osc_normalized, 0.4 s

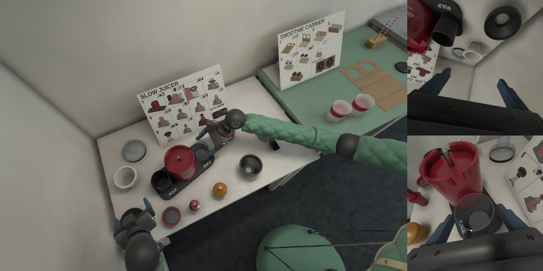R 803 140 102, 18 73 -66, 97 -24 0, 91. L 700 513 247, 75 1 -66, -1 100 0, 100. Base. Camera 454 347 972, 40 -25 -88, -61 -79 -5

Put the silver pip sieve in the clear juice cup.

[0.011, -0.321, 0.313, 0.000, 0.032, -0.043, -0.66, -0.245, -0.215, -0.415, 0.008, 0.257, -0.081, -0.82, 0.000, 0.000, 0.000]
